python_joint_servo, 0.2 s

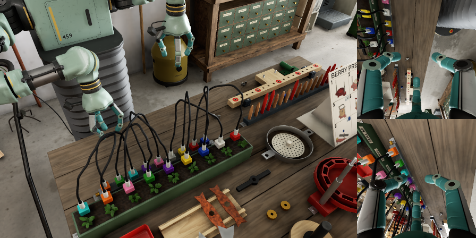R joints 84 24 -88 116 -147 110 107, 472 -49 172, 27 4 -96, -61 78 -14, 44, tips 0 -31 147, 25 14 147, -25 14 147. L joints 109 52 -88 116 -116 125 -122, 416 249 330, 0 0 -100, -82 -57 0, 74, tips 0 45 147, 39 -23 147, -39 -22 147. Torso joints 366. Base. Camera 1104 -151 802, -62 36 -70, 51 86 0
right.servo_j([1.457, 0.419, -1.530, 2.033, -2.572, 1.925, 1.865])
right.gripper.move(0.044)
right.move_thumb(0.000, -0.031, 0.147)
right.move_index(0.025, 0.014, 0.147)
right.move_middle(-0.025, 0.014, 0.147)
left.servo_j([1.898, 0.906, -1.528, 2.033, -2.017, 2.174, -2.134])
left.gripper.move(0.074)
left.move_thumb(0.000, 0.045, 0.147)
left.move_index(0.039, -0.023, 0.147)
left.move_middle(-0.039, -0.022, 0.147)
torso.move(0.366)
base.move(0.000, 0.000, 0.000)

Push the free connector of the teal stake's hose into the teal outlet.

right.servo_j([1.521, 0.558, -1.483, 2.231, -2.504, 1.997, 1.878])
right.gripper.move(0.073)
right.move_thumb(0.000, -0.045, 0.147)
right.move_index(0.039, 0.023, 0.147)
right.move_middle(-0.039, 0.022, 0.147)
left.servo_j([1.897, 0.904, -1.529, 2.032, -2.018, 2.174, -2.134])
left.move_index(0.039, -0.022, 0.146)
